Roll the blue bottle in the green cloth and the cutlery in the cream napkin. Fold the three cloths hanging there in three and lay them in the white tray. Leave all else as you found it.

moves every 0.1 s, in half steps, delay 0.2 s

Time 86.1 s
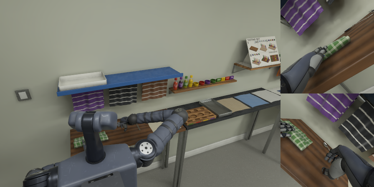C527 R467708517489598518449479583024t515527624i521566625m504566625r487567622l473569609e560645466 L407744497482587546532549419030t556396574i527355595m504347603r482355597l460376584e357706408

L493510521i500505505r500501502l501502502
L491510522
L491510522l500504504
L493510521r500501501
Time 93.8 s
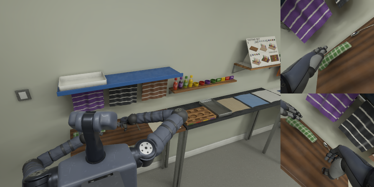C527 R467709519489598518450479584024t515527624i521566625m504566625r487567622l473569609e559645467 L401720502486594532534534412030t556396574i527357597m504347602r482355597l460377585e353695414

R478516569495520498500e438488537 L500500500
R477516567496520497500
R477516567496520497500
R477518567496520497500
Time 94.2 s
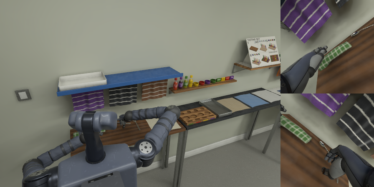C527 R464711530493599515459483590024t515527624i521566625m504566625r487567622l473569609e548643474 L401720502486594532534534412030t556396574i527357597m504347602r482355597l460377585e353695414

R477516567496518500500
R477516567495518498500
R477518567495518498500e427508523
R477520567493518499500
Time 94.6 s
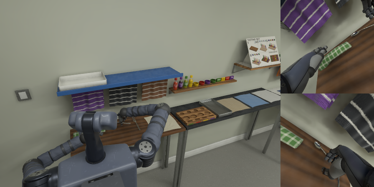C527 R458716546496599512474488596024t515527624i521566625m504566625r487567622l473569609e534644481 L401720502486594532534534412030t556396574i527357597m504347602r482355597l460377585e353695414

R477520567493520499500
R479526566495518498500i500501500r500501500l500501500
R480532563495516498500
R483538555493514499500t500499500m500501500r500501500
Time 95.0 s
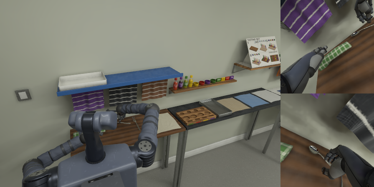C527 R454720561499600506488494599024t515527624i521566625m504566625r487567622l473569609e518648486 L401720502486594532534534412030t556396574i527357597m504347602r482355597l460377585e353695414

R488534539493510499500
R494524525497506499500
R499510512
hold
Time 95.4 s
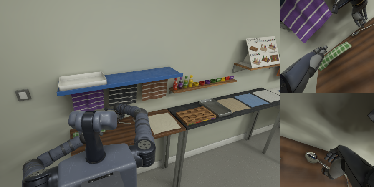C527 R450728572500600500498500600025t515527624i521567625m504567625r487568622l473570609e500659487 L401720502486594532534534412030t556396574i527357597m504347602r482355597l460377585e353695414

hold
hold
R500504500i500501500
R502510499r500499500l500499500
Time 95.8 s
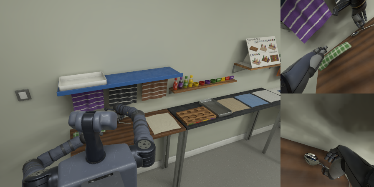C527 R450729574500600500499500600026t515526624i521567625m504567625r487568622l473570609e497661486 L401720502486594532534534412030t556396574i527357597m504347602r482355597l460377585e353695414

R502514499t501505499i499499500m500499500
R504516500t500502500i500498500m500498500
R502516499t501506499i500498500r500499500l500499500
R502516499t500499500
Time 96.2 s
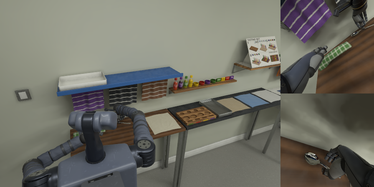C527 R450731574500600500499500600025t515527624i521568625m504567625r487567622l473569609e497662486 L401720502486594532534534412030t556396574i527357597m504347602r482355597l460377585e353695414

R502512499t500503500i500499500m500499500
R502508499t500497501
Rt500503500i500499500m500499500
Rt500498500i500500501m500501500
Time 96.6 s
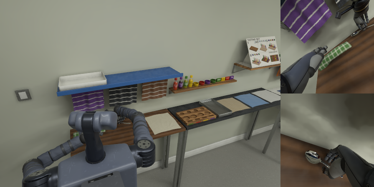C527 R450734574500600500499500600020t515530624i521566625m504565625r487566622l472568609e497664486 L401720502486594532534534412030t556396574i527357597m504347602r482355597l460377585e353695414

R500500500t500498500m500501500
hold
Rt500503500i500495499m500496500r500496500l500496500
Ri500493499r500495500l500495500
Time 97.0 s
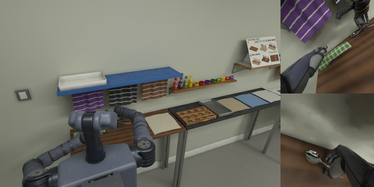C527 R451735574500600500499500600021t515529624i521565626m504566625r487566622l472568609e497664486 L401720502486594532534534412030t556396574i527357597m504347602r482355597l460377585e353695414

Rm500495500r500495500l500495500
Rt500503500i500496500m500495500r500495500l500495500
Ri500496500m500495500r500495500l500495500
Rt500503500i500496500m500495500r500495500l500495500
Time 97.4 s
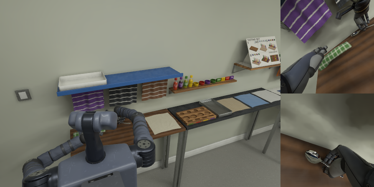C527 R451735574500600500499500600013t515532624i521559625m504561625r487561622l472563609e497664486 L401720502486594532534534412030t556396574i527357597m504347602r482355597l460377585e353695414

Rt500503500i500496500m500495500r500494500l500495500
Rt500503500i500496500m500495500r500494500l500495500
Rt499503500i500496500m500495500l500495500
Rt500502499i500499499m500500499r500496500l500496500
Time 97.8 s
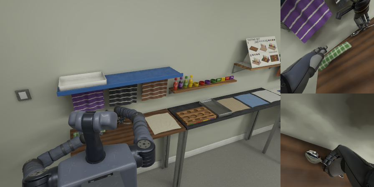C527 R450735574500600500499500600004t516535624i521554625m504555626r487554622l472557609e497664486 L401720502486594532534534412030t556396574i527357597m504347602r482355597l460377585e353695414

Rt500506498i499498499m500500499
Rt501511496i499496498m500499498
Rt501510497
Ri500494498m501497499r501497499l501499500
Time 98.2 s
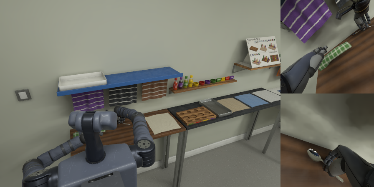C527 R451735574500600500499500600002t516537624i521554625m504554625r487550622l472552609e497664486 L401720502486594532534534412030t556396574i527357597m504347602r482355597l460377585e353695414

Rt500505499
Ri500494498r501497498l500499500
Rr500498499l500499500
R500496500t499505498r500499500l500498500
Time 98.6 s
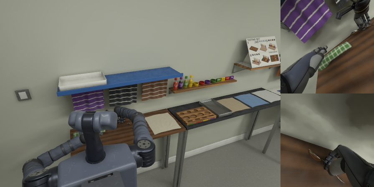C527 R451735574500600500499500600000t516541623i521551625m504552624r488548622l473551609e497664486 L401720502486594532534534412030t556396574i527357597m504347602r482355597l460377585e353695414

R502484499t499506498m500499500r500501500 L495494498499500498500
R500468496498500501500r500499500e511474504 L486490494496500497500
R500456482498494501500e533454504 L471484487491502495500
R497452466500488500500m500498499e554450505 L457480481488504495500
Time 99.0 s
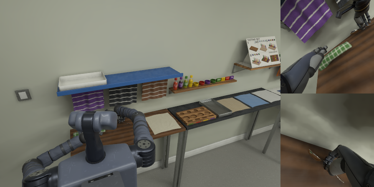C527 R451734574500600500499500600000t516541623i521550624m505551624r488548621l472549609e497663486 L400720502487594531534534412030t556396574i527357597m504347602r482355597l460377585e352694414

R496460451500486500500r500498499e561456501 L453480476491506495500
R493472441498486501500e555458498 L457486476492506497500
R493480436498486501500e550468498 L461488479492506497500
R491484436500486500500e545474496 L463490480492504497500
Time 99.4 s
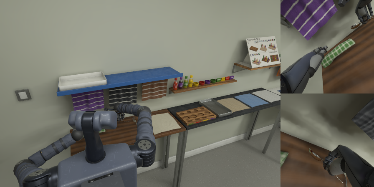C527 R450724565500600500491500600000t516541623i521550624m505550624r487547621l472549609e507654487 L391716497491597524532526409030t556396574i527357597m504347602r482355597l460377585e346691409

R491486436500486500500e538476495 L463490478492504497500
R492488435498488501500e534474492 L463492478492506497500
R494486434498490501500t500506498e532478493 L463492478492506497500
R496486433499490498500 L462492477495506498500
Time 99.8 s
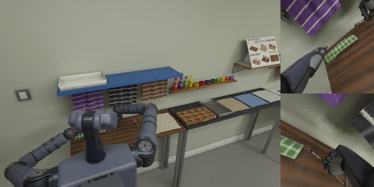C527 R448720551500600500480500598000t515541623i521550624m505550624r487547621l472549609e517647486 L383714492494598519529520406030t556396574i527357597m504347602r482355597l460377585e339688403

R495486436500492500500t501507498 L463492476495506498500
R497488435498492501500 L465494475495506498500
R497488435498492501500 L467494474496506500500
R497488435500492500500e521486492 L469496473496506500500
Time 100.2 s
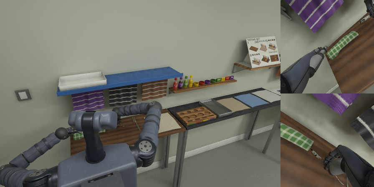C527 R447718539500600500475499597000t515541623i521551625m505550624r487547621l472549609e524643484 L376713488496599515525515404030t556396574i527357597m504347602r482355597l460377585e333684396

R498490432500494500500e514484493 L469494473497506499500
R500492433499494498500e514486493 L469494473496506497500
R499494434497492499500 L471496472495506498500
R500496436498492501500 L473498473496504500500e483480466
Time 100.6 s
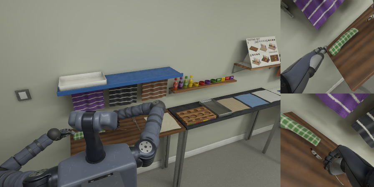C527 R446715522499600500469499595000t515541623i521551625m505550624r487547621l472549609e529640482 L368711481497599512520512403030t556396574i527357597m504347602r482355597l460377585e329682388

R500496451 L481498480497504499500e489486474
R502498468500498500500 L488500488e494492483
R501500484 L495502494
hold
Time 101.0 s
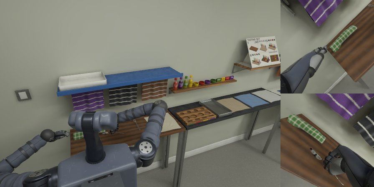C527 R446714510499600500465500594000t515541623i521551625m505550624r487547621l472549609e531639481 L363711476498600509517509402030t556396574i527357597m504347602r482355597l460377585e325678380

hold
L500500500498500501500
hold
hold
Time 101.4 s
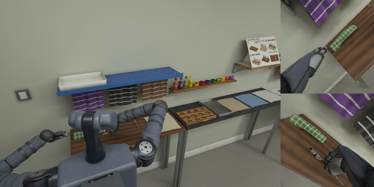C527 R446715509499600500464500593000t515541623i521551625m505550624r487547621l472549609e532639481 L363711476498600509517509402030t556396574i527357597m504347602r482355597l460377585e325678379

R513500509500498500500
R528502520
R545502532503498501500
R556504537505496502500e548508481
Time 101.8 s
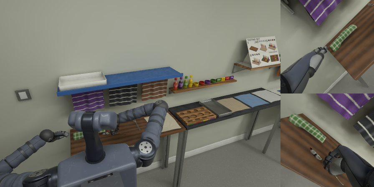C527 R448715510500600500464500593000t515541623i521551625m505550624r487547621l472549609e533639481 L362711476498600508517509402030t556396574i527357597m504347602r482355597l460377585e325678380

R561504537505496502500e551506477
R559504538504496503500 L500498500
R559504538505498502500
R559506538505498502500
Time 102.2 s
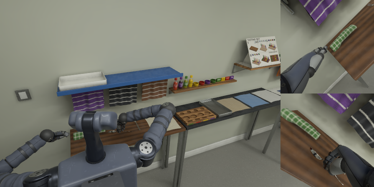C527 R460715518498600503461497592000t515541623i521551625m505550624r487547621l472549609e543641477 L363711476498600508517509402030t556396574i527357597m504347602r482355597l460377585e325678380

R559506538504496500500e549526473
R561506537503496501500
R562506534504498503500
R560504535505498502500
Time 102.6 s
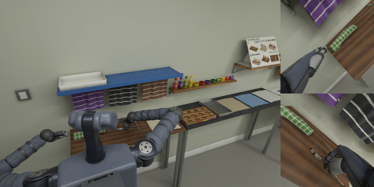C527 R472717527497600506459493591000t515541623i521551625m505550624r487547621l472549609e554645471 L363711476498600508517509402030t556396574i527357597m504347602r482355597l460377585e325678380

R562504534505498502500
R561506533504496503500
R561506533
R562506534503498501500
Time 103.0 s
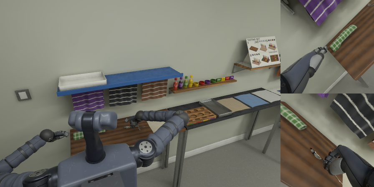C527 R486718534496599510457489590000t515541623i521551625m505550624r487547621l472549609e562648465 L362711476498600508517509402030t556396574i527357597m504347602r482355597l460377585e325678380

R562506534505498502500
R563506533505498502500
R563506533503498501500
R561508533503498501500
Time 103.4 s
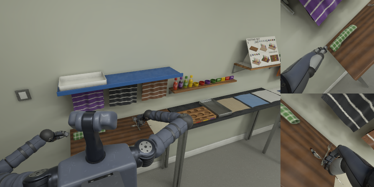C527 R500720542494599512456487589000t515541623i521551625m505550624r487547621l472549609e567651460 L363711476498600508517509402030t556396574i527357597m504347602r482355597l460377585e325678380

R561508533504496503500
R562508532504496503500
R562508532504498500500
R561508533504498500500
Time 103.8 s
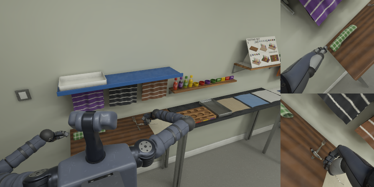C527 R513721549492599514454484587000t515541623i521551625m505550624r487547621l472549609e569652458 L362711476498600508517509402030t556396574i527357597m504347602r482355597l460377585e325678380

R561510533504496503500
R561510533504496503500
R561510533504498500500
R561512533504498500500
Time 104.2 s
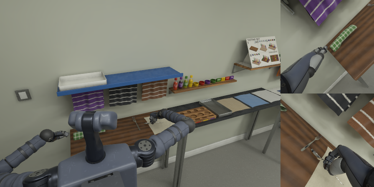C527 R527723556490598516452481586000t515541623i521551625m505550624r487547621l472549609e570655457 L362711476498600508517509402030t556396574i527357597m504347602r482355597l460377585e325678380

R559512533504498503500
R559514533504498503500
R555522531504498500500
R549530527504498500500
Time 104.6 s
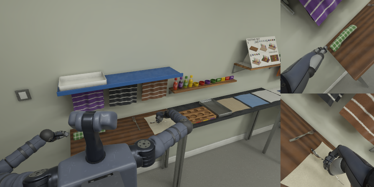C527 R540726564489598519452478585000t515541623i521551625m505550624r487547621l472549609e567660460 L363711476498600508517509402030t556396574i527357597m504347602r482355597l460377585e325678380

R532532515503498501500
R513528505
R502514499
hold
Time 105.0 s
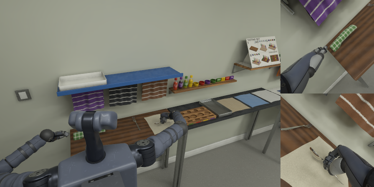C527 R549733568488597521450476583000t515541623i521551625m505550624r487547621l472549609e562667465 L363711476498600508517509402030t556396574i527357597m504347602r482355597l460377585e325678380

hold
R500500500
hold
hold
R501502497
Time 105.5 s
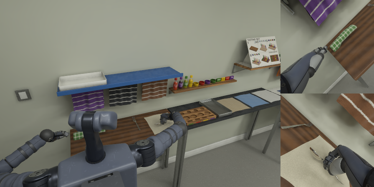C527 R549734568488597521450476583000t515541623i521551625m505550624r487547621l472549609e561668465 L363711476498600508517509402030t556396574i527357597m504347602r482355597l460377585e325678380

R503504496
R504504498499500503500
R502502499
R500500500500500500500
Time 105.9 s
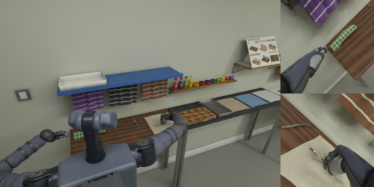C527 R549734568488597521450476583000t515541623i521551625m505550624r487547621l472549609e561668465 L363711476498600508517509402030t556396574i527357597m504347602r482355597l460377585e325678380

hold
Rt501506498i499496499m500499500r500500501
Rt500502499i500498499r500500501
Rt500498500i500503500m500503500r500504500l500504500
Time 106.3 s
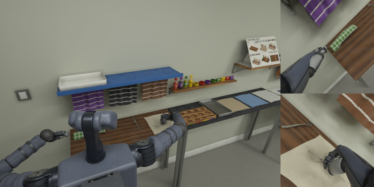C527 R550735568487597521451476584000t515542623i521551625m505550624r488546621l472549609e561669465 L363711476498600508517509402030t556396574i527357597m504347602r482355597l460377585e325678380

Rt500496500i500504500m500505500r500506500l499505500
Rt500494500i500506500m500507500r500509500l500508500
Rt500486501i500513500m500512500r500517500l499517500
Rm500512501r500515500l500512500
